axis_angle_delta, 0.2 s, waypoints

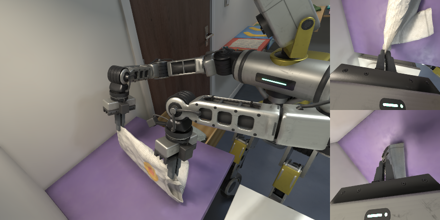R 520 -373 281, 30 0 -95, -95 -1 -30, 4. L 515 -67 279, 29 0 -96, -96 -1 -29, 4. Base. Camera 683 194 719, -46 -67 -58, -75 64 -15

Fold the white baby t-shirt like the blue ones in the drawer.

right position: -2.1 -0.2 -1.5; rotation: 0.13 -0.99 0.01 2.8; gripper: 0.6
left position: -2.1 -0.2 -1.5; rotation: -0.01 -0.98 0.17 3.4; gripper: 0.6
base: 0.0 0.0 0.0
